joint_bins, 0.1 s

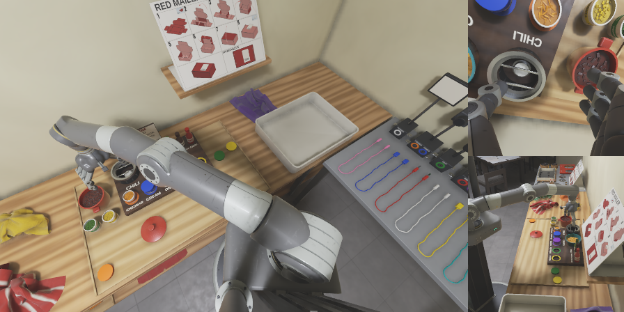R joints -61 79 21 29 -39 82 -92, 361 739 145, -5 11 -99, -74 66 12, 126, tips 0 -76 176, 30 74 178, 0 74 178, -30 73 178. Torso joints 870. Base. Camera 8 159 923, 51 2 -86, 4 -100 0

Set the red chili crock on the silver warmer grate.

122 133 129 119 131 128 143 211 128 128 128 128 128 128 128 128 128 128 128 128 128 128 128 128
